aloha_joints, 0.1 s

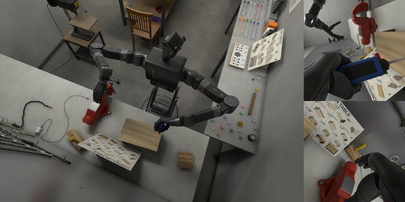R joints 121 73 -94 124 78 -89 46, 402 -328 332, 0 -17 -98, 100 0 0, 96, tips 15 -12 123, 21 105 124, 4 106 125, -13 107 121, -28 104 102. L joints 115 67 -105 116 130 -30 -99, 473 150 344, 79 -32 -52, 36 93 -2, 10, tips 15 -32 123, 21 -64 125, 4 -48 123, -13 -56 122, -28 -56 109. Torso joints 374. Base. Camera 710 220 1380, -37 -17 -91, -41 91 -1
[2.012, 1.170, -1.837, 2.021, 2.268, -0.528, -1.736, 0.10, 0.015, -0.032, 0.123, 0.021, -0.064, 0.125, 0.004, -0.048, 0.123, -0.013, -0.056, 0.122, -0.028, -0.056, 0.109, 2.120, 1.273, -1.646, 2.159, 1.358, -1.548, 0.796, 1.00, 0.015, -0.012, 0.123, 0.021, 0.105, 0.124, 0.004, 0.106, 0.125, -0.013, 0.107, 0.121, -0.028, 0.104, 0.102, 0.374, 0.000, 0.000, 0.000]

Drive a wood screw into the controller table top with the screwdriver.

[2.012, 1.167, -1.836, 2.018, 2.270, -0.538, -1.738, 0.00, 0.015, -0.044, 0.120, 0.020, -0.057, 0.123, 0.004, -0.047, 0.122, -0.012, -0.054, 0.121, -0.028, -0.056, 0.109, 2.120, 1.273, -1.646, 2.159, 1.358, -1.549, 0.796, 1.00, 0.016, -0.012, 0.123, 0.021, 0.106, 0.124, 0.004, 0.106, 0.125, -0.013, 0.107, 0.122, -0.028, 0.105, 0.102, 0.374, 0.000, 0.000, 0.000]
